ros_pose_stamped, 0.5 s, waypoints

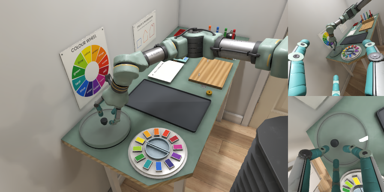R 642 -327 883, 39 -3 -92, -92 3 -39, 42, tips 0 -29 147, 25 14 146, -25 15 147. L 425 107 1051, 23 -97 -7, -97 -22 -4, 142, tips 0 82 147, 71 -41 147, -71 -41 147. Base. Camera 476 229 1460, 4 -75 -66, -100 0 -6
right_pose: {position: {x: 0.6421, y: -0.3272, z: 0.8831}, orientation: {x: -0.681, y: 0.705, z: -0.147, w: 0.133}}
right_gripper: {position: 0.0419}
right_thumb: {thumb_x: 0.0000, thumb_y: -0.0290, thumb_z: 0.1470}
right_index: {index_x: 0.0252, index_y: 0.0145, index_z: 0.1465}
right_middle: {middle_x: -0.0249, middle_y: 0.0146, middle_z: 0.1469}
left_pose: {position: {x: 0.4249, y: 0.1070, z: 1.0506}, orientation: {x: 0.564, y: -0.466, z: 0.542, w: 0.413}}
left_gripper: {position: 0.1421}
left_thumb: {thumb_x: 0.0000, thumb_y: 0.0820, thumb_z: 0.1466}
left_index: {index_x: 0.0711, index_y: -0.0410, index_z: 0.1465}
left_middle: {middle_x: -0.0711, middle_y: -0.0411, middle_z: 0.1465}
base: {forward: 0.0000, left: 0.0000, turn_left: 0.000}

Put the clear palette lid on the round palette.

right_pose: {position: {x: 0.6549, y: -0.3369, z: 0.8805}, orientation: {x: -0.658, y: 0.722, z: -0.158, w: 0.146}}
right_gripper: {position: 0.0421}
right_thumb: {thumb_x: 0.0000, thumb_y: -0.0291, thumb_z: 0.1470}
right_index: {index_x: 0.0248, index_y: 0.0138, index_z: 0.1464}
right_middle: {middle_x: -0.0246, middle_y: 0.0147, middle_z: 0.1469}
left_pose: {position: {x: 0.4249, y: 0.1072, z: 1.0505}, orientation: {x: 0.565, y: -0.466, z: 0.541, w: 0.413}}
base: {forward: -0.0001, left: 0.0001, turn_left: 0.000}
